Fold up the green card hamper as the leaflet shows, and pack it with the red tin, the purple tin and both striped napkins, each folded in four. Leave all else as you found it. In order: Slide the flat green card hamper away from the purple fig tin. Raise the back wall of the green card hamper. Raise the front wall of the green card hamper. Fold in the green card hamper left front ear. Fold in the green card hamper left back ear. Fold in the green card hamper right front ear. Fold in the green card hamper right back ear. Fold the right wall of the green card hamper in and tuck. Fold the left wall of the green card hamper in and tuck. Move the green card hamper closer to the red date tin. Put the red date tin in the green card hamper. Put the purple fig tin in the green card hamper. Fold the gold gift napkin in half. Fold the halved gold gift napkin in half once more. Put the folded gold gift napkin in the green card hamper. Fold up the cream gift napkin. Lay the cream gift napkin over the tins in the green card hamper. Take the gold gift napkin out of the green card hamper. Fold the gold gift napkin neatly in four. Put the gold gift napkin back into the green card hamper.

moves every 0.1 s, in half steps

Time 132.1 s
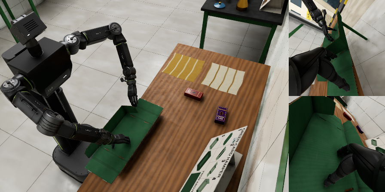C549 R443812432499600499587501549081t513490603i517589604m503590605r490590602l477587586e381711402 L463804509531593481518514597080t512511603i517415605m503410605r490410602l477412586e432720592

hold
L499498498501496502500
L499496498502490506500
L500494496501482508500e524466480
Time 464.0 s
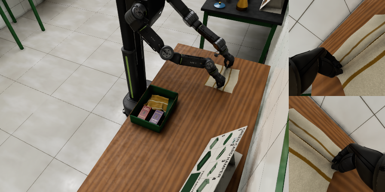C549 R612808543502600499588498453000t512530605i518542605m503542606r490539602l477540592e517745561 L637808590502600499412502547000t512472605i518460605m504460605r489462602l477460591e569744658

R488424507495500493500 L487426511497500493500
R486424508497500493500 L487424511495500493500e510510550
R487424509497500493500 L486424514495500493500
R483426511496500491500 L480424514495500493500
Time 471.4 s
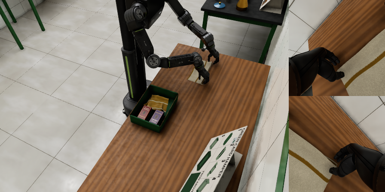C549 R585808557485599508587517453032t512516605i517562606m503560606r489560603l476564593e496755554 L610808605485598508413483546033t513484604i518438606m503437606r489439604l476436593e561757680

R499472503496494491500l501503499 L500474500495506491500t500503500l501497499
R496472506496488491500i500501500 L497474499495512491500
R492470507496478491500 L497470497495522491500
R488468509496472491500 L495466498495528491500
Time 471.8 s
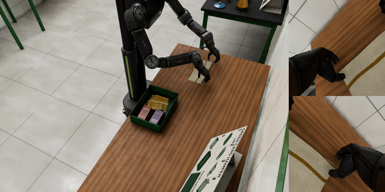C549 R585804558490599505590512458040t512513604i517566605m503565606r489565602l477567592e493755552 L610804605490599506415488551039t513486604i518435605m503435606r489434602l477433592e562757683

R486466514496464489500 L494464496494534490500
R485468517496460489500 L493468494493538492500e520484529
R483476522497458493500 L492474490493542494500
R481482524500456494500 L491482488494544496500
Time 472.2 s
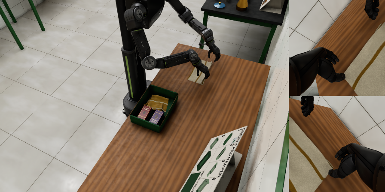C549 R583799560495600501597506477040t512513604i517566605m503565606r489565602l477567592e489754548 L609799604496600504426494567039t513487604i518435605m503435606r489434602l477433592e564755687

R482490526500456496500 L491488487495544498500
R481492529501454497500 L491492487496544500500
R479494529501454497500 L490494485497544499500
R479494529501456497500 L492494484497544499500
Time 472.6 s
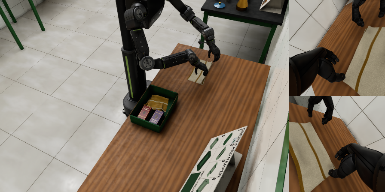C549 R580798564496600500600504502040t512513604i517566605m503565606r489565602l477567592e486752544 L608798601498600503445496583039t513487604i518435605m503435606r489434602l477433592e567752689

R479496529501456497500 L492496484497544499500
R481496529501456497500 L490496485496544500500
R482496531501454497500 L490494485496542500500
R480496531501454497500 L490494485496542500500
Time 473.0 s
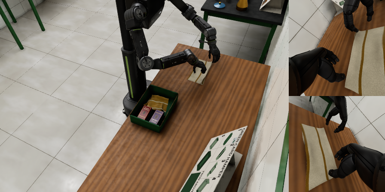C549 R577798569498600499597502526040t512513604i517566605m503565606r489565602l477567592e484749541 L607798599499600502467498594039t513487604i518435605m503435606r489434602l477433592e570749688

R482496531501456497500 L490494485497544499500
R480496531501456497500 L489496483497544499500
R482496532501456497500 L488496481497544499500
R486498535502456499500 L485498478497544499500
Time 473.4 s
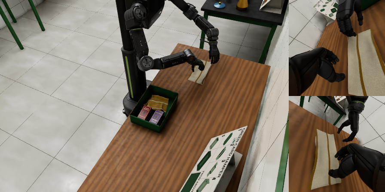C549 R574797574500600499587501549040t512513604i517566605m503565606r489565602l477567592e485747539 L605797596500600501490499600039t513487604i518435605m503435606r489434602l477433592e573747685

R492500541502456499500 L481498473497544499500
R497502548502454499500 L477502468498544501500
R500502551500454500500 L476502466500544500500
R500504551500456500500 L476504464500542500500
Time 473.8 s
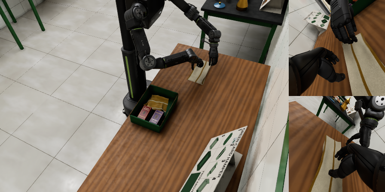C549 R574798580500600500572500569040t512513604i517566605m503565606r489565602l477567592e489746539 L602798591500600500515500599039t513487604i518435605m503435606r489434602l477433592e574745679

R502502551500460500500 L476502466500540500500
R502502544500462500500 L477502468500536500500
R502502540500468500500 L481500473500532500500
R502502533500472500500 L482500477500526500500
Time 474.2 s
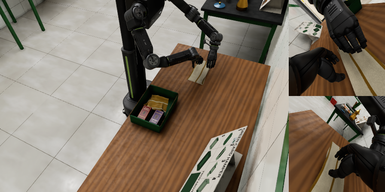C549 R574798587500600500556500583040t512513604i517566605m503565606r489565602l477567592e494746542 L599798586500600500535500594039t513487604i518435605m503435606r489434602l477433592e574743671

R501502530500478500500 L487500482500522500500
R500500523500482500500 L489500487500516500500
L491500493500512500500
R499498509500494500500 L495500498
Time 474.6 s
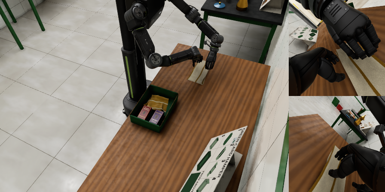C549 R575799591500600500547500588040t512513604i517566605m503565606r489565602l477567592e497747544 L597799583500600500545500589039t513487604i518435605m503435606r489434602l477433592e574742666

hold
hold
R498500501
hold
R498502501 L498500501
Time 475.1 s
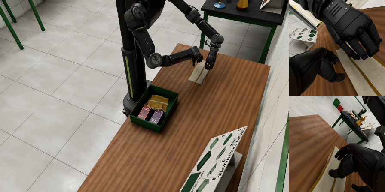C549 R575799592500600500546500589040t512513604i517566605m503565606r489565602l477567592e498747544 L597799583500600500546500589039t513487604i518435605m503435606r489434602l477433592e574742665

R501510502499500498500 L496508501499500496500
R503520503498500494500 L493520503496500495500
R508534503495500491500e504506509 L490534506495500493500
R510542505494500490500 L488544507495498493500
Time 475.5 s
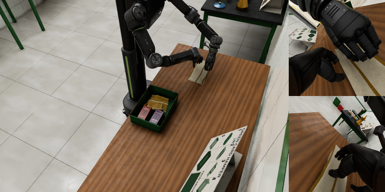C549 R576802592503600498546500589040t512513604i517566605m503565606r489565602l477567592e498747545 L596802583502600499546500589039t513487604i518435605m503435606r489434602l477433592e573743666

R510546505494500490500 L488546507497500493500
R508546503496500491500 L489544504497500493500
R505542502 L491540504498500494500
R501536502499500496500 L494534502
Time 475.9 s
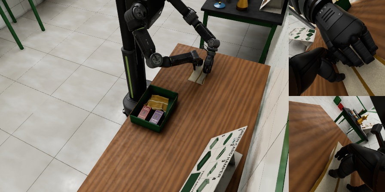C549 R578810592507600497546500589040t512513604i517566605m503565606r489565602l477567592e498749547 L595809583506600497546500589039t513487604i518435605m503435606r489434602l477433592e570746666

R501528502 L497528503
R498522501 L499522503
hold
L498506501
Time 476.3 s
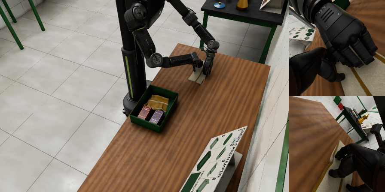C549 R578813592508600496546500589040t512513604i517565605m503565606r489565602l477567592e498750549 L595813583506600497546500589039t513487604i518435605m503435606r489434602l477433592e569747665

hold
Ri501500500
Rt501500500
hold
Rt501503500i500497500m500497500r500497500l500497500 Lt500496500i500502500m500503500r500503500l500503500
R498504501502500499500t500505500i500495500m500494500r500495500l500495500 L499502503498500501500t500494500i500505500m500505500r500505500l500505500
R498504501504500499500r500495500l500495500 L499504503494500502500m500505500r500505500
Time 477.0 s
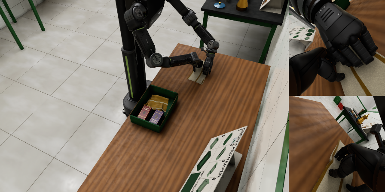C549 R578813592508600496546500589036t512515604i518564605m503563606r489563602l477564592e498750549 L595813583506600496546501589035t513484604i518436605m503437605r489436602l477435592e569747664

Rt500505500i500495500m500494500r500495500l500495500 Lt500495500i500505500m500505500r500505500l500505500
Ri500496500m500494500r500495500l500495500 Lt500495500i500505500m500505500r500505500l500505500
Rt501505500i500496500m500494500r500495500l500495500 Li500504500m500506500r500505500l500505500
Rt501505500i500496500m500494500r500495500l500495500 Lt501495500i500505500m500506500r500505500l500505500
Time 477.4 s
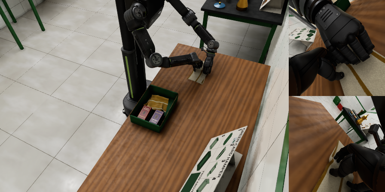C549 R578813592508600497546499589027t512517605i518558605m503555606r489557602l477558592e498751549 L595813584505600494546502589026t512482605i518443605m503444606r489443602l477442592e569747665

Rt501505500i500496500m500494500r500495500l500495500 Lt501495500i500505500m500506500r500505500l500505500
Rt501506500i500496500m500494499r500495500l500495500 Lt501494500i500505500m500506500r500505500l500505500
Rt501506500i500496500m500494499r500495500l500495500 Lt501494500i500505500m500506500r500505500l500505500
Rt501507500i500496500m500494500r500495500l500495500 Lt501493500i500505500m500506500r500505500l500505500
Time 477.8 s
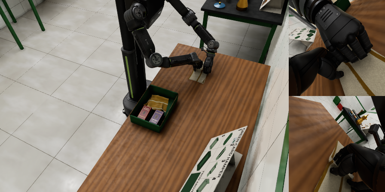C549 R578813592508600497546499589018t512520605i518553605m503548605r489550602l477552592e498751549 L595813583505600495546502589016t512478605i518449605m503450606r489449602l477448592e569747665

Rt501507500i500495500m500495500r500495500l500495500 Lt501493499i500505500m500506499r500505500l500505500
Rt501507500i500495500m500495500r500495500l500495500 Lt501493499i500505500m500507499r500506500l500505500
Rt501508499i500495500m500494499r500495500l500495500 Lt500493500i500505500m500507499r500506500l500505500
Rt501508500i500495500m500494500r500495500l500495500 Lt500498500i500506500m500502499r500506500l500505500
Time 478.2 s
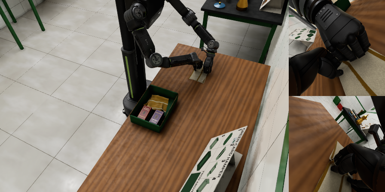C549 R578813592509600497546498589007t511526605i518548605m503542606r489544602l477546592e498751549 L595812583505600494546503589008t513475605i518455606m503455606r489456603l477454592e569747665

Rt501508500i500495500r500494500l500495500 Li500506499r500506500l500505500
Rt501504499i500494499l500496500 Lt500499499i500506499l500505500
Rt501503499i500494499 Lt500493498i500502499m501504498
Ri500494498 Lt501488497i499503498m501505498
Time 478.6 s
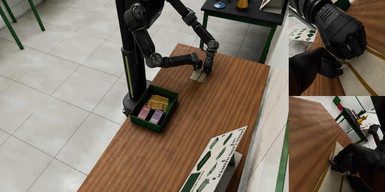C549 R578813592509600498546498589003t511527606i518544606m503540607r489539603l477541592e498751549 L595813583505600494546503589004t513474605i518460605m503454606r489462603l477460592e569747665

Rt501507499i500497499 Lt501485496i499503498m501506498
R496506501500500500500t502512497i499497499m501496498
Rt502516495i499495498m501495497
Rt502517495i499493498
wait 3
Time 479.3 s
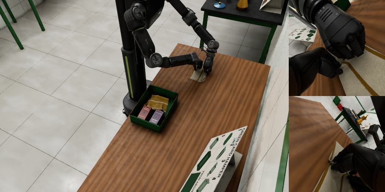C549 R578813592509600497546498589001t512528606i518543606m504540606r489539603l477540592e498751549 L595813583505600494546503589001t513472605i517460605m504457605r489462603l477460592e569747665

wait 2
R496496501 L499494503
R496482501 L498482501
R496466501 L498464501
R497452503 L497450499t501487496e519486516
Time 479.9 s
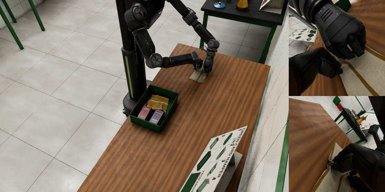C549 R578810592509600498546498589001t512529605i518543606m504541606r489539603l477540592e498750548 L595810583505600494546503589001t513472605i517460605m504457605r489462603l477460592e569747666

R497442503 L496440501502500499500
R497438503 L496438500
R496436501 L496436500
R496436500 L495436498
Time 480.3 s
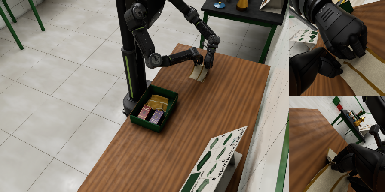C549 R577800592509600497546498589001t512529605i518543606m504541606r489539603l477540592e497748545 L595800583505600495546502589001t513472605i517460605m504457605r489462603l477460592e573745670

R493436498 L492436497
R490436497 L488436496
R483438494 L483438494
R477442490 L477442490
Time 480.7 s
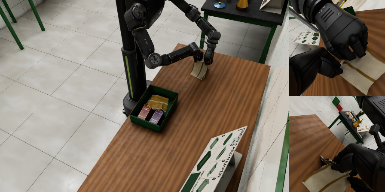C549 R576790592509600497546498589001t512529605i518543606m504541607r489539603l477540592e497745541 L593790582505600495545502589001t513472605i517460605m504457605r489462603l477460592e575743672

R468450484 L468450484
R462456480 L462456478
R456464476 L456464476
R456470476 L456468476
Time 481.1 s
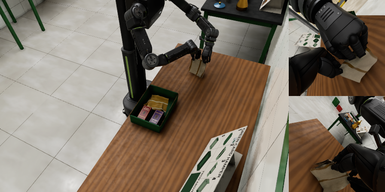C549 R570783588509600497546498589001t512529605i518543606m504541607r489539603l477540592e492742536 L587783579505600495545502589001t513472605i517460605m504457605r489462603l477460592e576742671

R459474477 L459474477
R465478481 L465478481
R476486488 L475484486
hold
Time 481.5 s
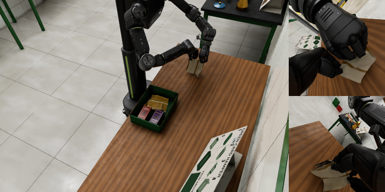C549 R565780585509600498546498589001t512529605i518543606m504541607r489539603l477540592e487740533 L582780575505600495546502589001t513472605i517460605m504457605r489462603l477460592e575741669

R493498498
R496498501
hold
hold
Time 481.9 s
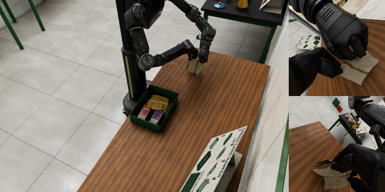C549 R565780585509600498546498589001t512529605i518543606m504541607r489539603l477540592e486739532 L582780575505600495546502589001t513472605i517459605m504457605r489462603l477460592e575741669

hold
hold
L500500504
hold
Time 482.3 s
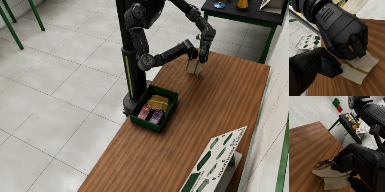C549 R565780585509600498546498589001t512529605i518543606m504541607r489539603l477540592e486739532 L582780575505600495546502589001t513472605i517459605m504457605r489462603l477460592e575741669

hold
hold
hold
R499498503 L499496503
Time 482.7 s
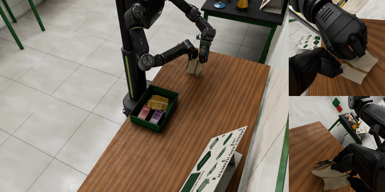C549 R565780585509600498546498589001t512529605i518543606m504541607r489539603l477540592e486739532 L582780575505600495546502589001t513471605i517459605m504457605r489462603l477460592e575741669

R499486503e504484499 L499486503e504484499
R499470503e504466499 L499468503e504466499
R498450501e504450499 L499450503e503450497
R498436501e504442499 L496436501e503442497
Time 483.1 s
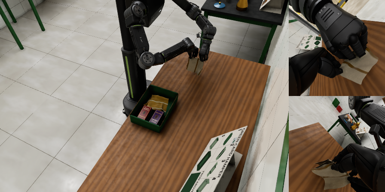C549 R565775585509600498546498589001t512529605i518543606m504541607r489539603l477540592e486735532 L582775575505600495546502589001t513471605i517459605m504457605r489462603l477460592e576738669

R498432501e504440499 L496432501e503440497
R499436503e504442499 L498436501e501442497
R499442503e503444501 L499442503e499444496
R499452503e501446504 L499452503e497446497
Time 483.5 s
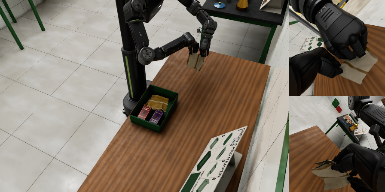C549 R565765585509600498546498589001t512529605i518543606m504541607r489539603l477540592e487726531 L582765575505600495546502589001t513471605i517459605m504457605r489462603l477460592e576728669

R499466503e501458504 L499466503e497458497
hold
hold
hold
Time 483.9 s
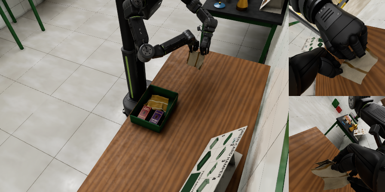C549 R565762585509600498546498589001t512529605i518543606m504541607r489539603l477540592e486721532 L582762575505600495546502589001t513471605i517459605m504457605r489462603l477460592e576723669

hold
hold
B499496500
B498489500
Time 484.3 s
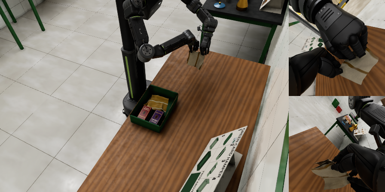C549 R565762585508600497546498589001t512529605i518543606m504541607r489539603l477540592e486721531 L582762575505600495546502589001t513471605i517459605m504457605r489462603l477460592e575723669

R496498500 B497482500
B496476500
B495469500
B493463500
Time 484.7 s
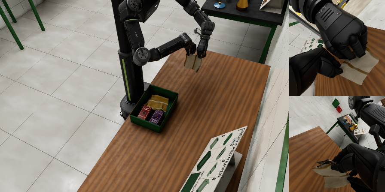C549 R558762575509600497546498589001t512529605i518543606m504541607r489539603l477540592e480721523 L575762566505600495546502589001t513471605i517459605m504457605r489462603l477460592e569723661

B492458500
B491453500
B491448500
B490443500
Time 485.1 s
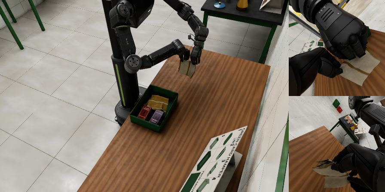C549 R545762559509600497546498589001t512529605i518543606m504541607r489539603l477540592e468721508 L562762549505600495546502589001t513471605i517459605m504457605r489462603l477460592e557723645

B490440500
B489437500
B488435500
B488433500
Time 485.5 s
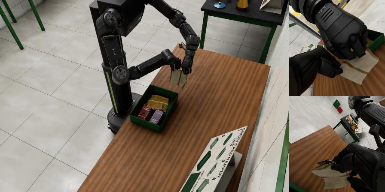C549 R528762537509600498546498589001t512529605i518543606m504541607r489539603l477540592e452721486 L545762527505600495546502589001t513471605i517459605m504457605r489462603l477460592e541723624

B488433500
B488433500
B488433500
B488434500
